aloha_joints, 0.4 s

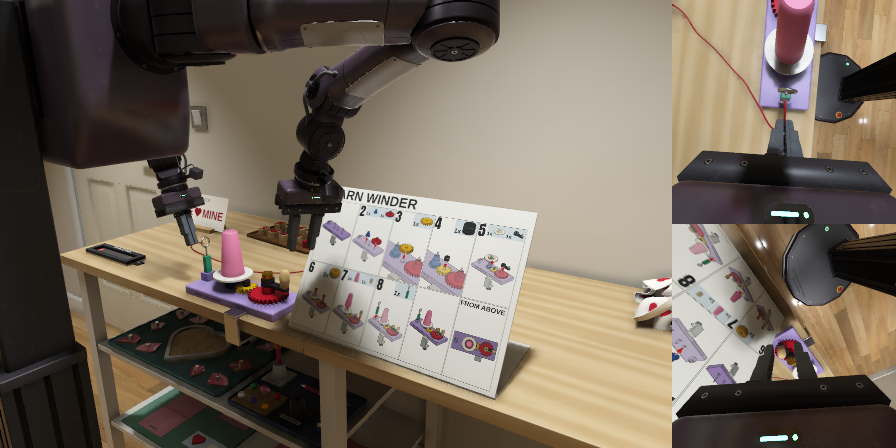R joints 93 61 -116 133 -56 -10 89, 322 -144 188, 2 28 -96, -91 40 10, 28. L joints 62 77 -97 117 -49 -4 37, 342 242 112, 2 -34 -94, -100 -8 0, 1. Torso joints 853. Base. Camera -313 -759 482, 74 61 -28, 64 -77 -2
[1.085, 1.340, -1.684, 2.042, -0.856, -0.077, 0.652, 0.01, 1.616, 1.073, -2.023, 2.318, -0.973, -0.170, 1.561, 0.25, 0.853, 0.000, 0.000, 0.000]

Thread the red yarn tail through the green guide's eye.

[1.081, 1.348, -1.686, 2.051, -0.847, -0.082, 0.647, 0.00, 1.530, 0.759, -1.922, 2.233, -0.872, -0.211, 1.638, 0.23, 0.853, 0.000, 0.000, 0.000]
